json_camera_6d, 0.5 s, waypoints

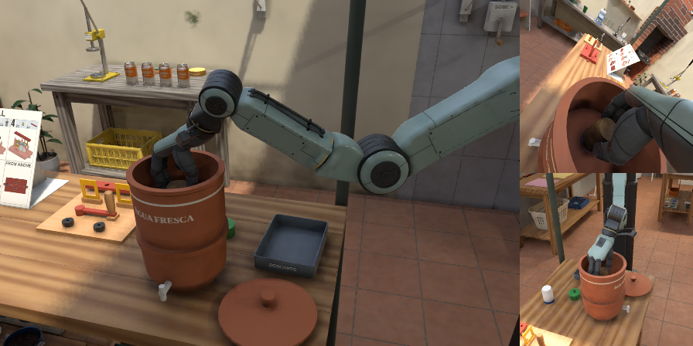R -178 36 942, 2 89 46, -82 -24 52, 44, tips 19 23 149, 30 87 150, 8 86 150, -13 52 67. Camera 681, -1 -89 -45
{"arm": {"position": [-0.178, 0.036, 0.942], "rotation": [-0.572, 0.385, -0.725, -0.820, -0.245, 0.517], "gripper": 0.044, "thumb": [0.019, 0.023, 0.149], "index": [0.030, 0.087, 0.150], "middle": [0.008, 0.086, 0.150], "ring": [-0.013, 0.052, 0.067]}}

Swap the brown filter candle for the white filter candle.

{"arm": {"position": [-0.179, 0.036, 0.942], "rotation": [0.195, 0.440, -0.877, -0.981, 0.102, -0.167], "gripper": 0.029, "thumb": [0.021, 0.043, 0.145], "index": [0.029, 0.078, 0.148], "middle": [0.008, 0.076, 0.147], "ring": [-0.013, 0.052, 0.068]}}
